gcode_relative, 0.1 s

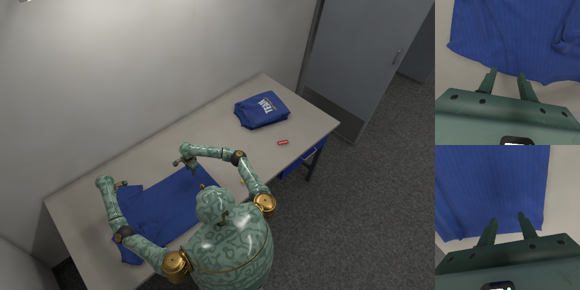R 613 -117 889, -1 0 -100, 99 14 -1, 45. L 662 338 908, 0 1 -100, -95 31 1, 45. Base. Camera -310 279 2342, 53 -34 -77, -57 -82 -3

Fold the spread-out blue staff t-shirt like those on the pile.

M100 (base) 8.0 -1.0 -0.4
